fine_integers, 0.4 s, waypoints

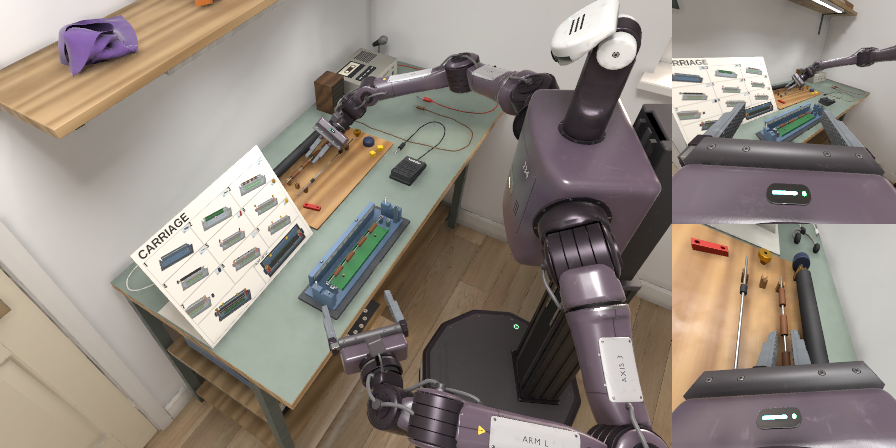R 656 -410 37, 61 55 -57, 79 -40 47, 19. L 443 275 269, 36 -93 -10, -93 -36 1, 110. Base. Camera 384 748 1032, 12 -66 -75, -99 -12 -5
65638,-40981,3658,-21447,-16922,-14342,1866,44251,27508,26871,15603,-10642,14117,11000,0,0,0

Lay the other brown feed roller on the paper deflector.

65631,-40995,3664,-21452,-16919,-14346,0,44252,27521,26881,15596,-10648,14128,11000,-5,-9,0
